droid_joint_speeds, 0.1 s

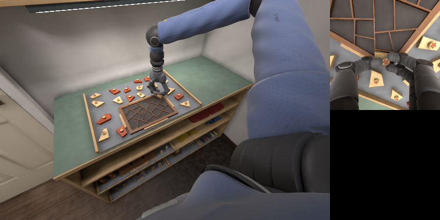R joints 118 48 -128 109 -69 11 118, 725 -354 885, 1 -1 -100, 87 49 0, 7, tips 0 -17 159, 15 13 160, -15 13 160. Torso joints 619. Base. Camera 125 -48 1435, 59 -35 -73, -51 -86 0

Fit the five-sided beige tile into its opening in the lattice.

[-0.03, 0.01, -0.01, -0.01, 0.02, -0.03, -0.01, 0.98, 0.000, 0.000, 0.000, 0.000, 0.000, 0.000, 0.000, 0.000, 0.000, -0.001, 0.000, 0.000, 0.00]
